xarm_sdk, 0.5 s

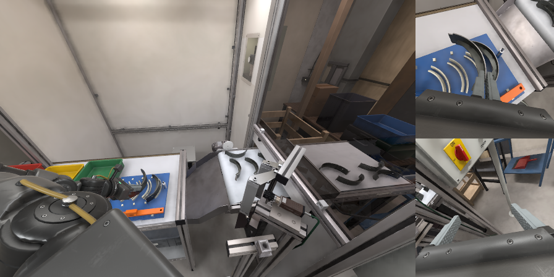R 292 -393 70, 86 1 -50, -14 -96 -25, 110. L 268 561 109, 66 1 -75, 2 -100 0, 5. Base. Head 34 36. Camera 123 50 694, 67 46 -58, 56 -83 0
right.set_servo_cartesian([291.7, -392.7, 70.3, -153.4, -55.8, -30.6])
right.set_gripper_position(850)
left.set_servo_cartesian([268.2, 561.4, 108.6, 179.7, -41.6, 1.3])
left.set_gripper_position(37)
base.move(0.0, 0.0, 0.0)
head.move(34.4, 35.5)

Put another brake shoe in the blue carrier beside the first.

right.set_servo_cartesian([291.6, -392.9, 70.1, -153.4, -55.8, -30.6])
left.set_servo_cartesian([269.8, 561.4, 68.8, 180.2, -42.2, 0.6])
left.set_gripper_position(0)
head.move(34.2, 35.6)
